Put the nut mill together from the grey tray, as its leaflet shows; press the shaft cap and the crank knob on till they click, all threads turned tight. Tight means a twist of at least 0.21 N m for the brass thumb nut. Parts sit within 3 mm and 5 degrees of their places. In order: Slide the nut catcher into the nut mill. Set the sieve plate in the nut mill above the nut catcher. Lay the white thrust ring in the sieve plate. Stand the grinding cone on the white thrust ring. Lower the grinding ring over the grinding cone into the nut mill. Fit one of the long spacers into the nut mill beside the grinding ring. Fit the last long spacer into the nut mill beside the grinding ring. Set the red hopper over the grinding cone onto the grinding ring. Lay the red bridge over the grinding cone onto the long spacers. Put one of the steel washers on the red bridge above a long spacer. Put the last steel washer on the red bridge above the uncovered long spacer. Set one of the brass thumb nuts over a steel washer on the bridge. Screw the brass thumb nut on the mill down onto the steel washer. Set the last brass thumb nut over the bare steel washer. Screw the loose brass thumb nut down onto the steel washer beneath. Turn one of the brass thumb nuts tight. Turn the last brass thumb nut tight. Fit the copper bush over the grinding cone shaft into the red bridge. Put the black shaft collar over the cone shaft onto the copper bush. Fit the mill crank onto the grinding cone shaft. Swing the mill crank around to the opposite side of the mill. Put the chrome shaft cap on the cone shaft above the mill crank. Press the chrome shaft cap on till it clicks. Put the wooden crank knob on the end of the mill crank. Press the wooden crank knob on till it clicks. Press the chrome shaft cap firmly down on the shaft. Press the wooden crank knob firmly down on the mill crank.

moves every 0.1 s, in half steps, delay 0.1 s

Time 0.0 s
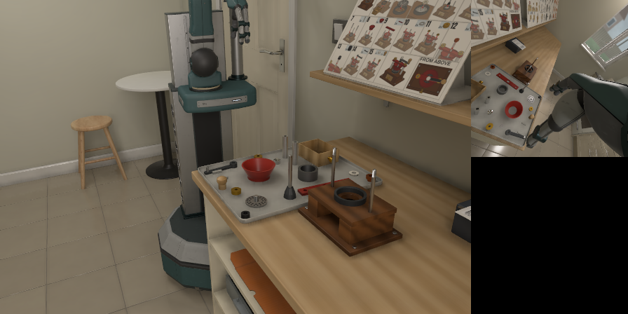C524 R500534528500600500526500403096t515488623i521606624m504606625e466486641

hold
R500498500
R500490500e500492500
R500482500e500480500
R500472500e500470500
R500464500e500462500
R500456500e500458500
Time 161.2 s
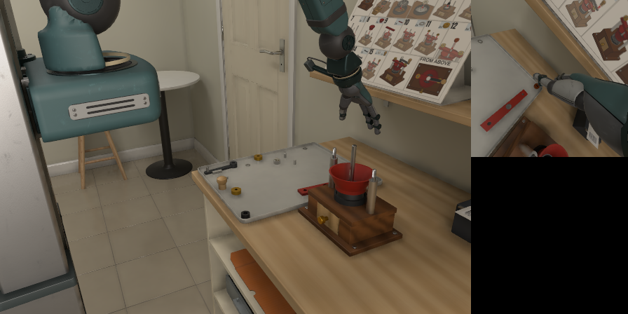C524 R566587473482598491587520544035t568592582i527639602m505647608e505459438

Rt495501501i500496504m500489508
Rt495492511i502489510m500448522
Rt487486516i502478516m501404498
Rt479481515i502476516m501407456
Rt479486508i501482511m500444442
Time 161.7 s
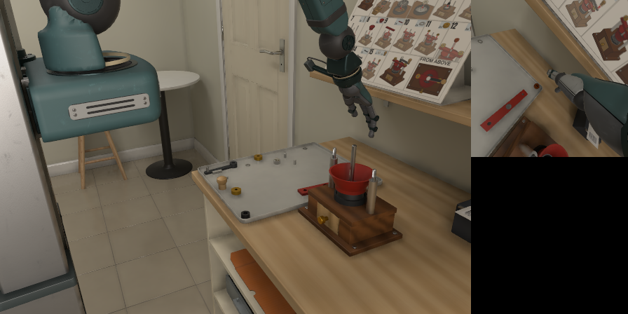C524 R566587473482598491587520544000t547588592i529620616m505554608e505459438

Rt486491503i500490505
Rt494498498i500495502
Rt498497501m500500493
R497502499t499498501m500501495
R480518492504500492500
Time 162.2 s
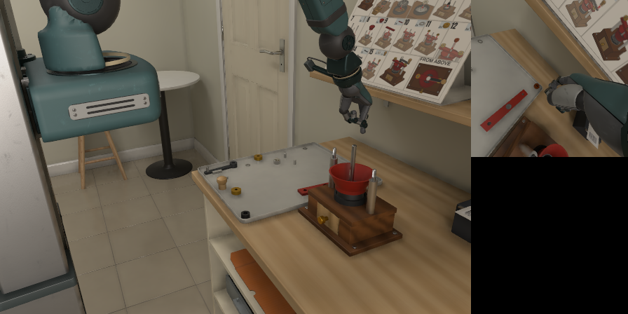C524 R566587473482598491587520544000t533580594i529610621m506539566e505459438

R459538485509498482500t500499500
R440554479514498474500
R430564476515498471500
R427572473515498471500
R429574472514498474500
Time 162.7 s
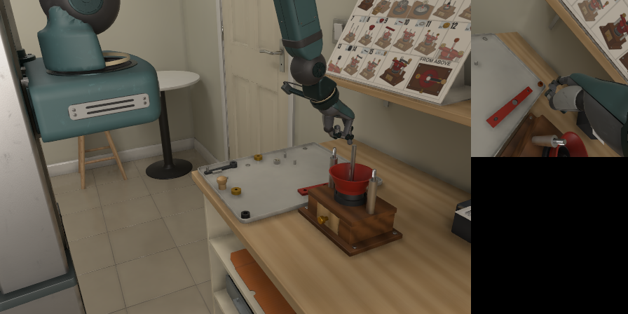C524 R552602468503600502588497547000t533578594i529610621m506540564e508464440

R431576471512498479500
R434576475507498485500
R443570478506498492500
R454560482502498495500
R468544486
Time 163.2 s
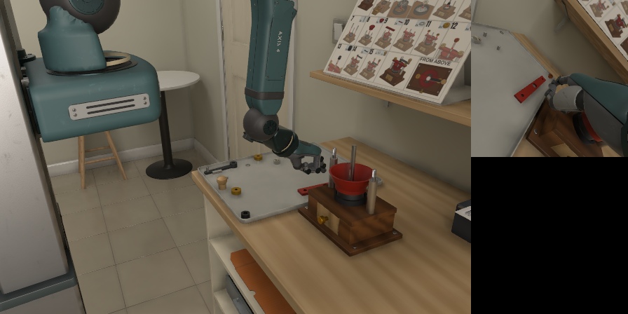C524 R537619462515599508587483547000t533578594i529610621m506540564e514485445

R480530490
R490514495
hold
R500500500
hold
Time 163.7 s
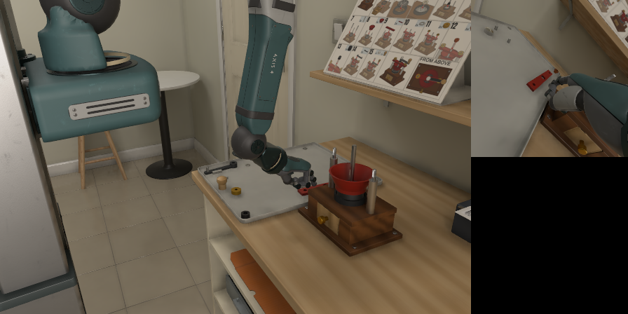C524 R533624460515598508586483548000t533578594i529610621m506540564e514490445

hold
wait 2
R488508519500494500500
R477516536500490500500
R478526535500490500500
R486530522500494500500
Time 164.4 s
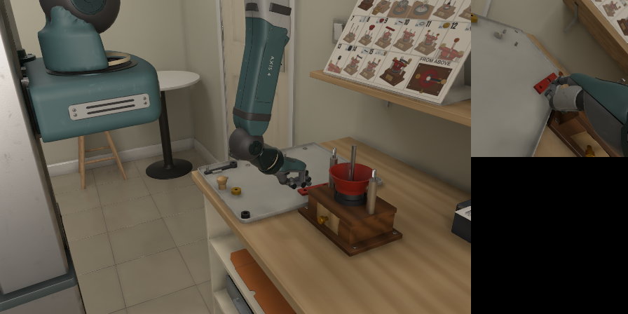C524 R530628466515598509583483553000t533578594i529610621m506540564e512493450

R494528508
R499522503
hold
hold
hold
